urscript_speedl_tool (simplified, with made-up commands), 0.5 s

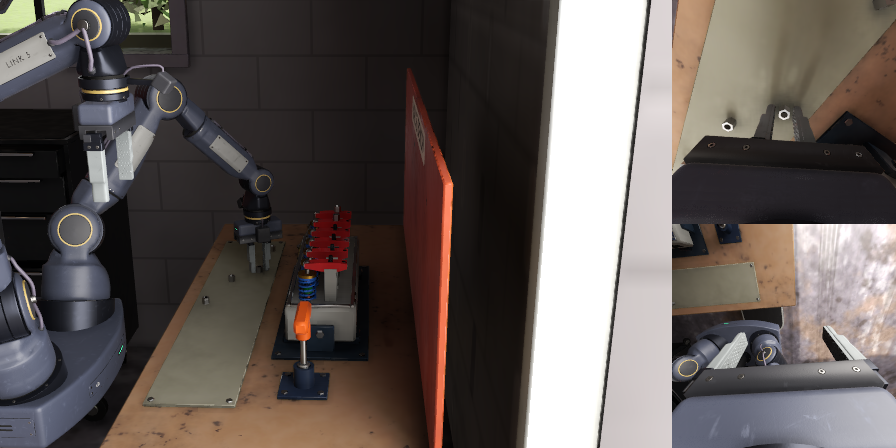R -322 301 1106, 0 100 0, -4 0 -100, 110. L -196 723 1846, 0 100 0, 91 0 42, 25. Base. Camera 738, 0 32 95, 100 1 0

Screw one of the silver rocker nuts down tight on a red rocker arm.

right: speedl(in_tool([0.000, 0.000, 0.000, 0.00, 0.00, 0.00]), a=5)
right: rq_move(0)
left: speedl(in_tool([0.001, -0.001, 0.000, -0.01, -0.01, 0.00]), a=5)
left: rq_move(255)
set_base([0.000, 0.000, 0.000])
